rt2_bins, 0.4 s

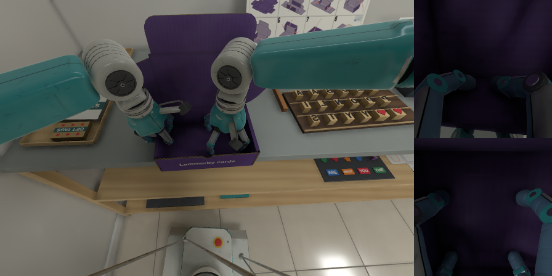R 401 -33 815, 0 0 -100, 61 79 0, 94, tips 0 -54 123, 54 0 123, 0 53 123, -54 0 123. L 389 138 828, 13 -8 -99, -62 -79 -2, 11, tips 0 20 119, 20 0 120, 0 -4 126, -5 0 124. Base. Head 3 56. Camera 145 4 1185, 57 2 -82, 4 -100 0

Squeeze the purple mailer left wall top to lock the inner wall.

0 128 128 128 128 128 128 65 128 128 128 128 128 128 128 128 128 128 128 128 128 128 128 107 125 128 255 128 128 128 128 127 127 128 128 128 128 128 128 128 128 128 128 128
